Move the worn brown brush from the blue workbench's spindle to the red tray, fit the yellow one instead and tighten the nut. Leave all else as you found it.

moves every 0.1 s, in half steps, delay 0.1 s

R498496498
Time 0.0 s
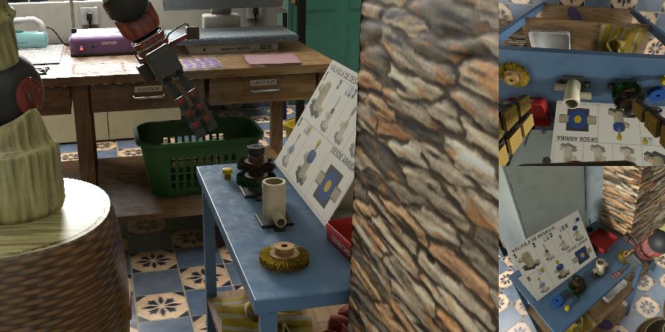C519 R475593584545589509471505596132e414454515

R500498500504510502500
R504498506512524505500
R509500513521544508500
R514500521527562512460
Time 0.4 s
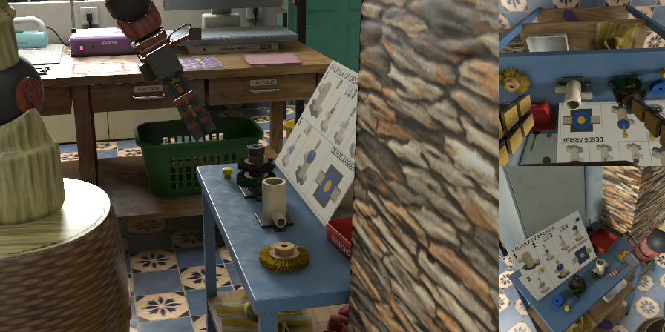C519 R476594586544589509488496599132e415454517

R516500525531574516460
R518500527533578515460
R518500527533580515460
R518498527533582515460
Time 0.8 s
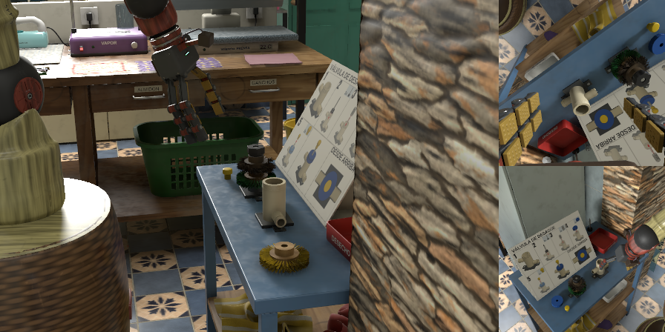C519 R481595592538592507545475586106e419456522

R516498527531584516460
R518500527529584514463
R518500527527582514500
R518500527525584514500
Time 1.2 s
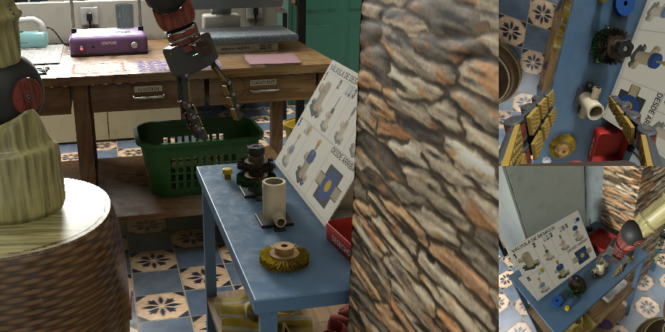C519 R485595598531595506588469537069e424459527

R516500527523586514500
R516502527523586512500
R518500527521586512500
R518500527521586512500
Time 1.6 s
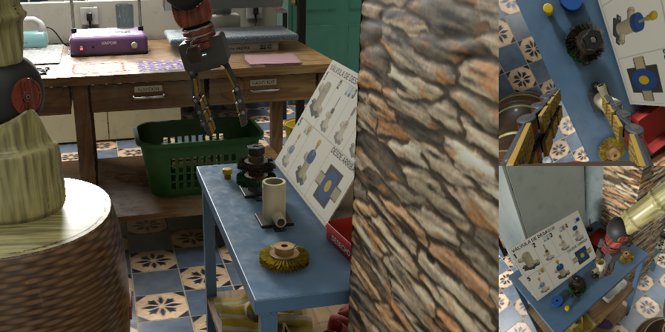C519 R489596604524597504593478472060e429462533

R518500525519586513500
R516502525517586513500
R516500527515588511500
R516502527513588511500
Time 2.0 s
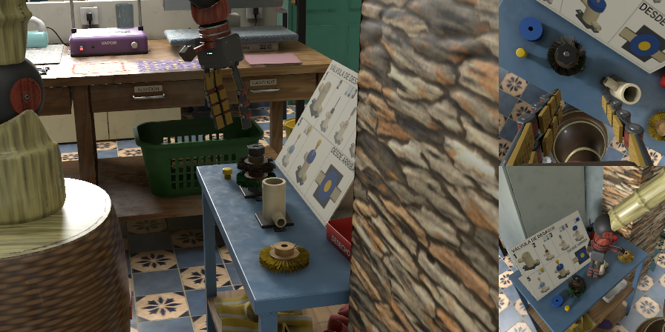C519 R493597610517598503558492419060e434465539

R518502527513588511500
R518504527511590511500
R518504527509590509500
R516504527509590509500
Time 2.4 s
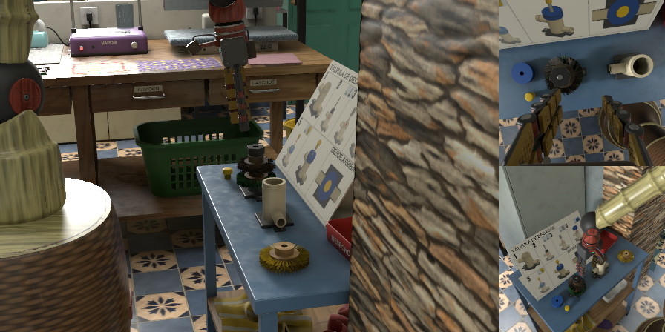C519 R497598617510599501496501400060e440469546

R516504525507590509500
R516504525505590510500
R518504525505586508500
R516504525503582508500
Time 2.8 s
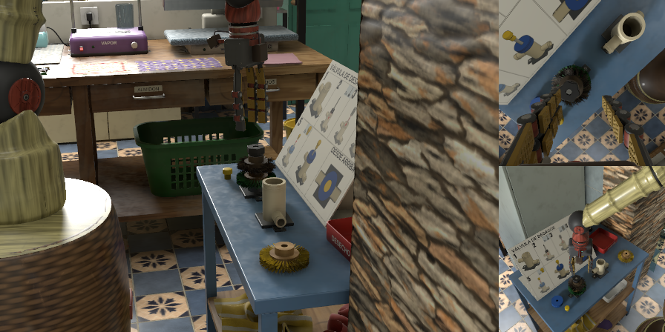C519 R501600623503600500436502424060e446474551

R512502519500568506500
R507502511500548504500
R502500506500526502500
hold
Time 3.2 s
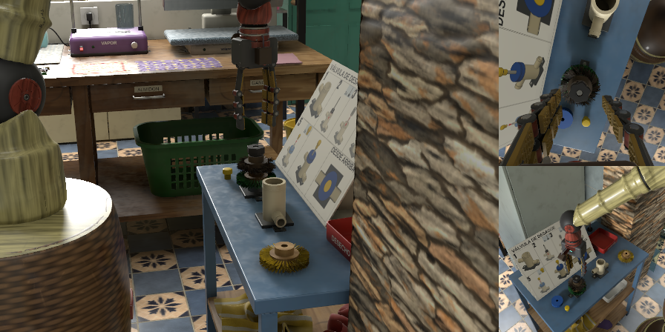C519 R503601626499600499412499453060e449477555

hold
hold
hold
R498496496
R498494494
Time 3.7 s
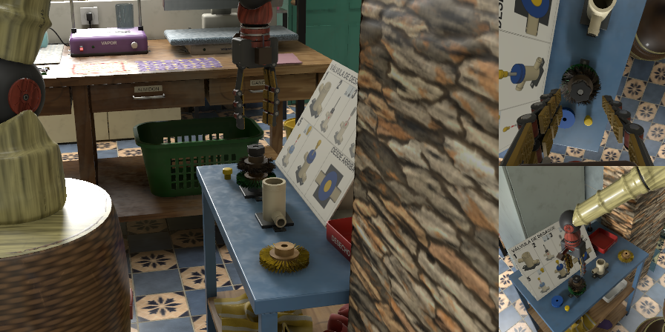C519 R503601626499600500412499453060e449477555

hold
hold
hold
R500514500
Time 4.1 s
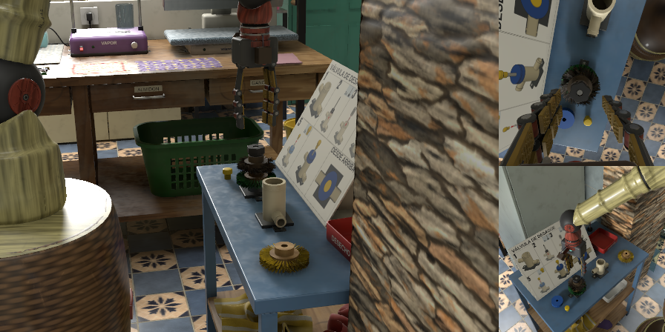C519 R503601626499600500412499453060e449477554

R500534502
R500552500
R500556500
R498546498
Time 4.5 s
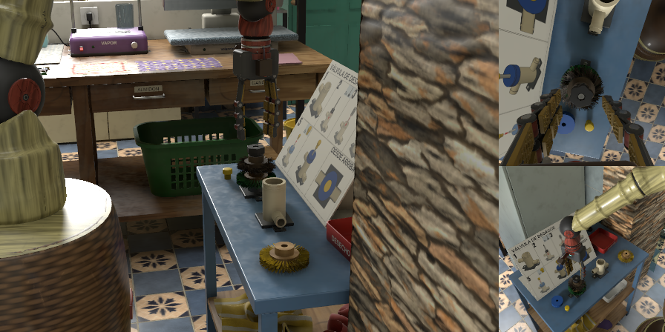C519 R504611627499600499412499453060e452481558

R498528496
R498510498
hold
hold
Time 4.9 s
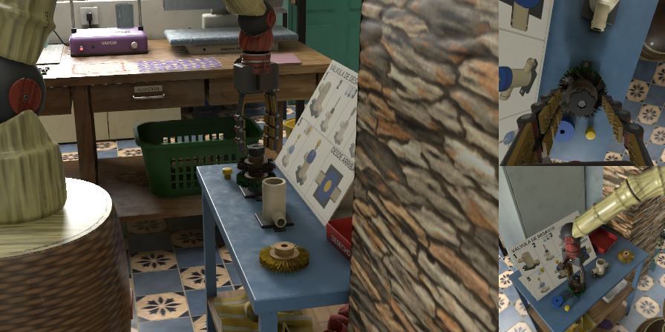C519 R504615627499600500412499453060e453483559

R498496498502500500468
hold
hold
R500496496
hold
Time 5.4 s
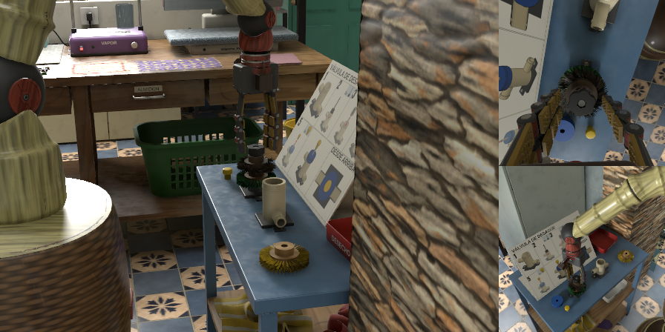C519 R504615627499600500412500453059e453483559

hold
hold
hold
hold
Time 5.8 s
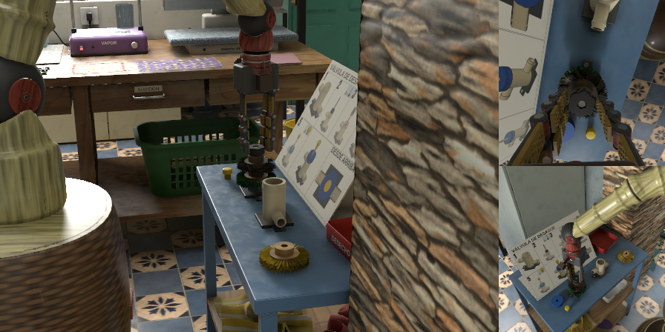C519 R504615627499600500412500453040e453483559

hold
hold
hold
R498496498500462500500
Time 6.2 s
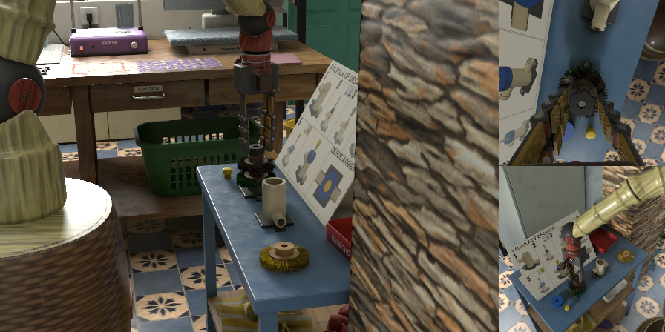C519 R504615627499600500412500453040e453483559

R498496498500422500500
R498496498500400500500
R498496498500392500500
R498496498500388500500
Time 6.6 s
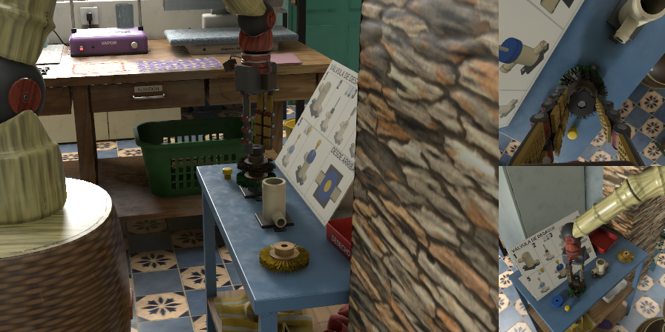C519 R504615627500600500450500413040e452483559

R498496498500386500500
R498496498500386500500
R498496498500388502500
R498496498500388502500
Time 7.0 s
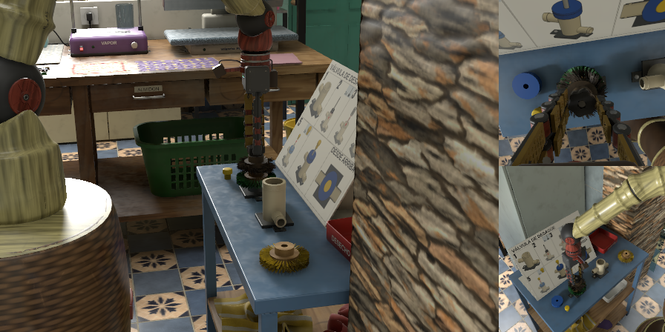C519 R504615627500600500531499405040e452483559

R498496498500386502500
R498496498500386502500
R498496498500386502500
R498496498500386502500
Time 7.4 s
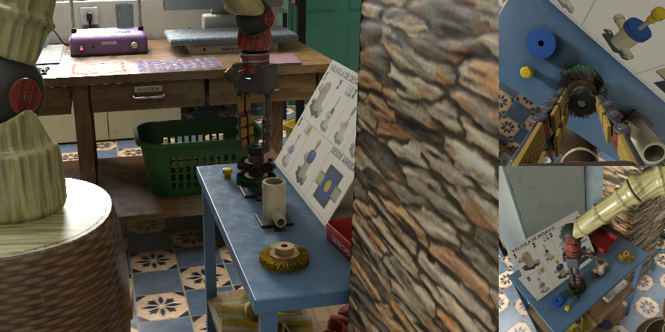C519 R504615627501600500591499459040e452483559

R498496498500388502500
R498496498500388502500
R498496498500386502500
R500496498498386502500
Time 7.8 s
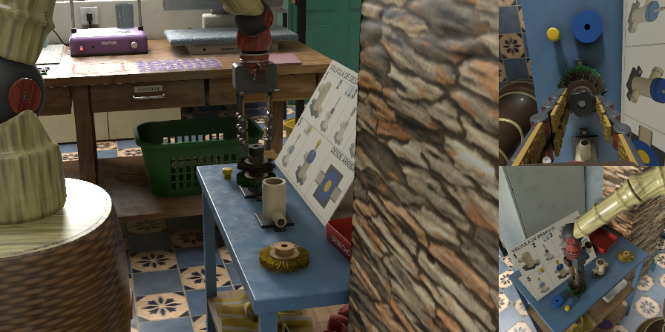C519 R504615627501600500592499540040e452483559

R498496498498388502500
R498496498498388502500
R498496498498386502500
R498496498498386502500
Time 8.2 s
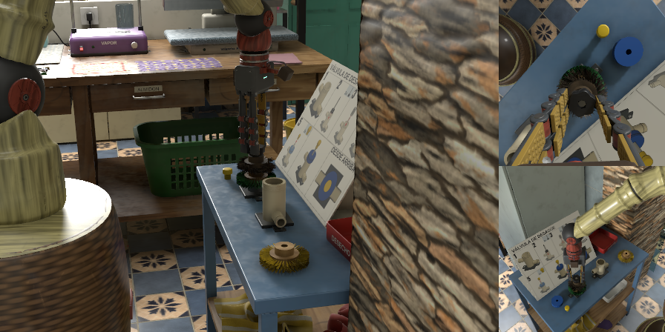C519 R504615626501600501533499594040e452482559

R498496498498388502500
R498496498498394500500
R498496498498408500510
R498496498500444500500
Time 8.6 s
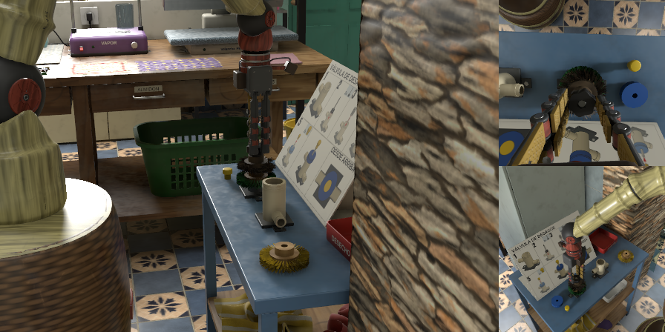C519 R504615626500600501456499590040e452483559

hold
hold
R500496498498500500500
hold
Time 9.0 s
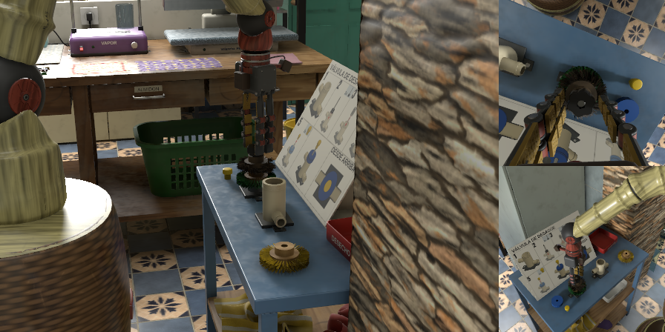C519 R504615627500600501442499581050e452483559

hold
R498498496
hold
hold
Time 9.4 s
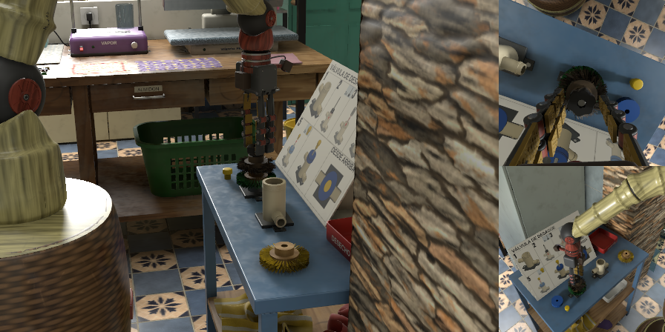C519 R504615627500600500441500581050e453483559

hold
R498496498500540498500
R498496498500580498500
R498496498500604500500
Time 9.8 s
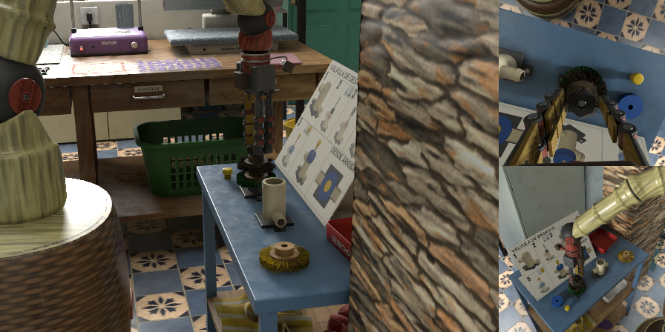C519 R504615627500600500466500594050e452483559

R498496498500610500500
R500496498500612498500
R498496496500612498500
R498496496500614498500
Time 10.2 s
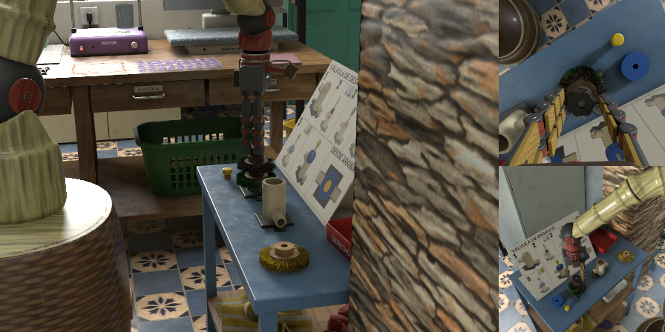C519 R504615627500600500546500589050e452483559

R498496498500614500500
R498496498500612500500
R500496498500612500500
R500496498500614498500
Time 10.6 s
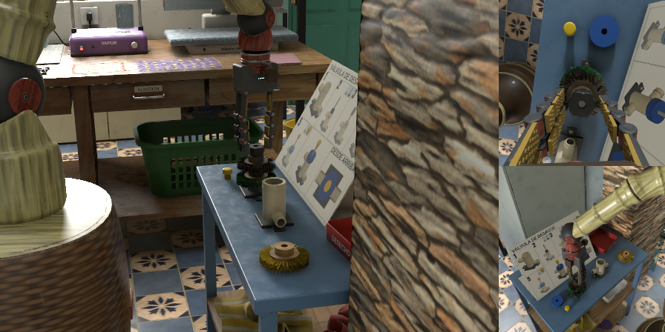C519 R504615627500600500596500526050e452483559

R498496498500614498500
R498496496500612500500
R498496496500612500500
R498496496500614500500
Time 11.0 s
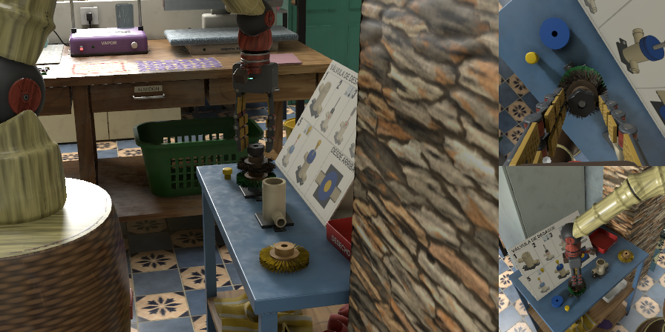C519 R504615627500600500584500446050e452483559

R498496498500614500500
R498496498500612500500
R498496498500612498500
R498496498500614498500
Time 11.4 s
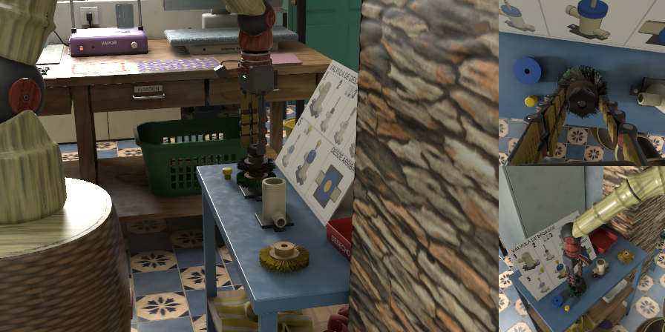C519 R504615627500600500517500401050e452483559

R498496498500614500500
R498496496500612500500
R500496496500612500500
R500496498500614500500
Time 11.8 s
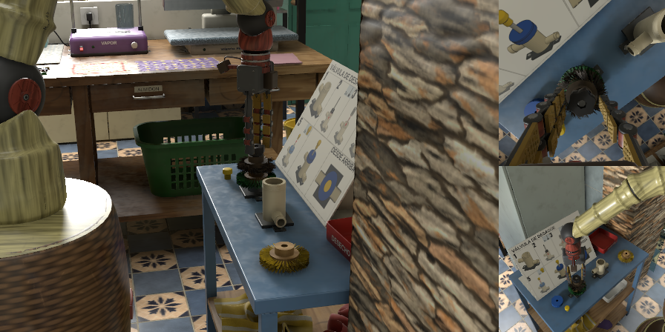C519 R504615627500600500439500421050e453483559

R498496498500614498500
R498496498500612498500
R498496498500612498482
R498496496500608500500
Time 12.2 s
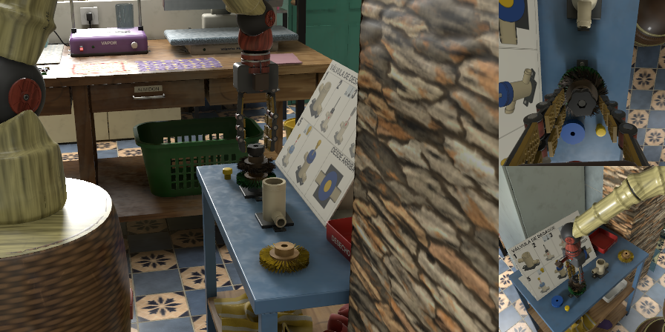C519 R504615627500600500400500492050e453483559

R498496498500594500500
R498496498500558500500
hold
hold
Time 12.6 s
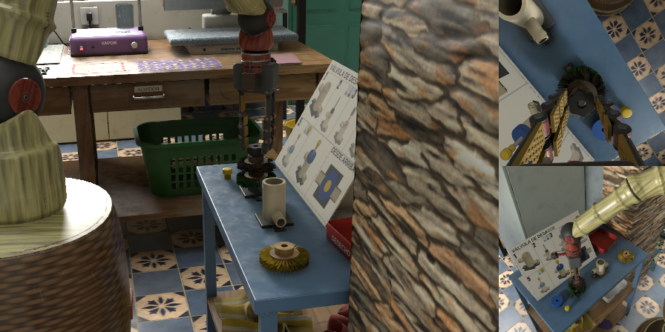C519 R504615627499600500407499537040e453483559

R498496498500500498490
R498496498500500500490
R498496498500492500500
R498496498502460500500
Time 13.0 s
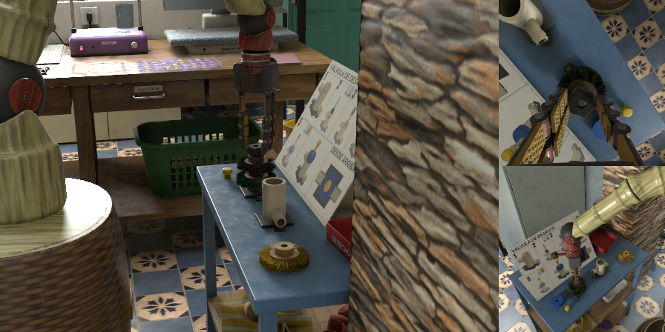C519 R504615627500600500406500535040e453483559

R498496498502422500500
R498496498502398500500
R498496498500390500500
R500496498500388502500
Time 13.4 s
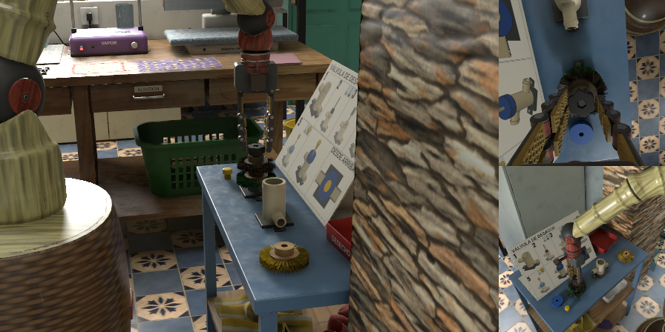C519 R504615627500600500405500469040e452483559

R500496498500388502500
R500496498500386502500
R500496498500386502500
R500496498500388502500
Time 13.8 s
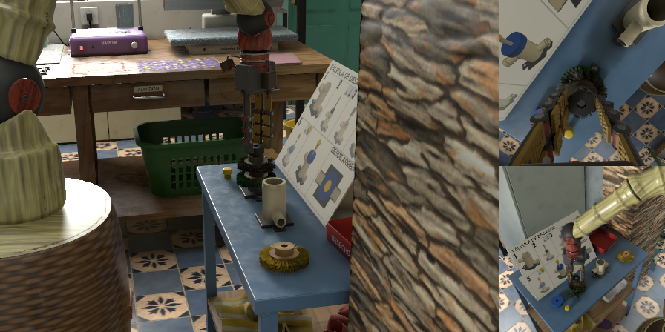C519 R504615626500600500459500409040e452482559

R500496498500388502500
R498496498500386502500
R498496498500386500500
R498496498500386500500
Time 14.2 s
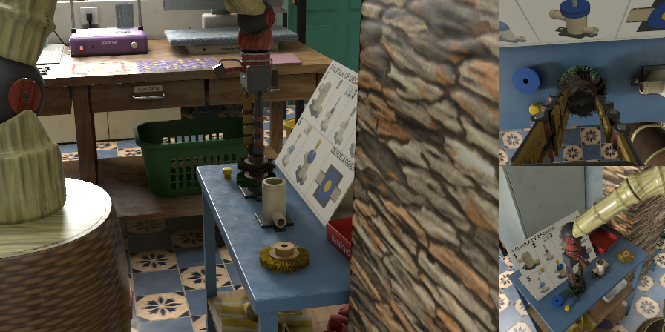C519 R504615626500600500539500408040e452482559

R498496498500388500500
R498496498500388502500
R498496498500386502500
R498496498500386502500
